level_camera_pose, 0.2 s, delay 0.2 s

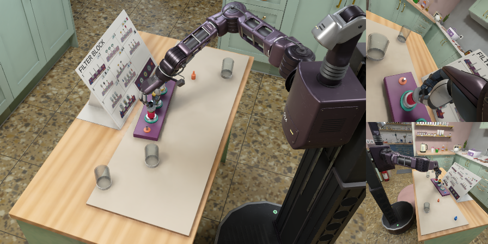R -80 1049 1054, 0 100 0, -94 0 -34, 10, tips 13 27 104, 20 50 106, 5 50 105, -9 34 48, -18 35 43. Base. Camera 1168, 3 74 68, 100 -4 0
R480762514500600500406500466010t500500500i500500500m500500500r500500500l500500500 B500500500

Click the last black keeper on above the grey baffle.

R480760514500600500406500466024t500493500i500509500m500507500r500500503l500499503
